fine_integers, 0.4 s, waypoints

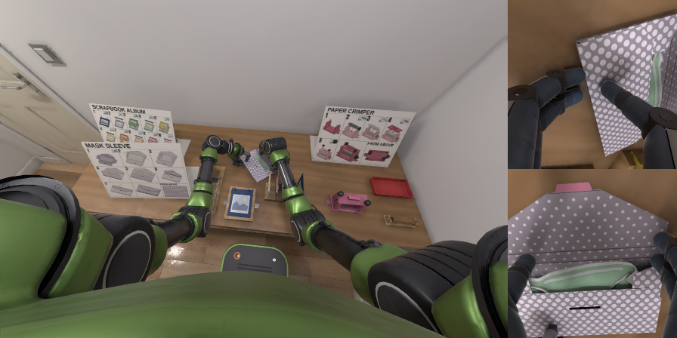R 622 -18 25, 7 -10 -99, -78 -63 1, 118, tips 0 -68 145, 12 67 147, -12 67 146. L 602 118 22, 11 -30 -95, 33 -89 32, 16, tips 0 17 145, 12 -15 146, -12 -16 147. Base. Head 6 60. Camera 100 8 826, 50 5 -87, 10 -99 0
62250,-1843,2530,27750,-13257,1655,11758,0,-6776,14512,1151,6682,14679,-1152,6701,14630,60171,11801,2235,27778,4997,737,1567,0,1710,14526,1152,-1507,14618,-1152,-1626,14655,0,0,0,1028,10479

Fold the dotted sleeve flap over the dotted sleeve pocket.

62207,-1382,2569,27931,-13060,1584,9051,0,-5314,14525,1151,5482,14679,-1151,5189,14641,60134,11758,1935,27810,5001,724,1359,0,1666,14578,1151,-1205,14520,-1151,-1589,14733,14,-8,-1,1019,10478
